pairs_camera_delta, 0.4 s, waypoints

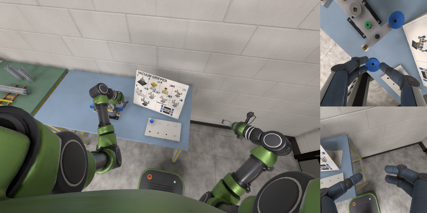R 397 95 688, 23 -6 97, 93 32 -20, 44, tips 0 -31 129, 12 30 131, -12 30 131. L -274 10 897, -3 54 84, 84 -44 32, 23, tips 0 21 144, 12 -20 146, -12 -20 146. Base. Camera 969, 0 -52 -85

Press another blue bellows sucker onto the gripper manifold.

R: position x=+1 y=+0 z=+0 rotation rx=+0.4 ry=-0.5 rz=-0.5 grip=-1 thumb thumb_x=+0 thumb_y=+0 thumb_z=+0 index index_x=+0 index_y=+0 index_z=+0 middle middle_x=+0 middle_y=+0 middle_z=+0 | L: position x=-39 y=+2 z=+8 rotation rx=-0.1 ry=-3.4 rz=-4.7 grip=-14 thumb thumb_x=+0 thumb_y=-26 thumb_z=-11 index index_x=+0 index_y=+22 index_z=-9 middle middle_x=+0 middle_y=+21 middle_z=-8 | base forward=+0 left=+0 turn_left=+0.0
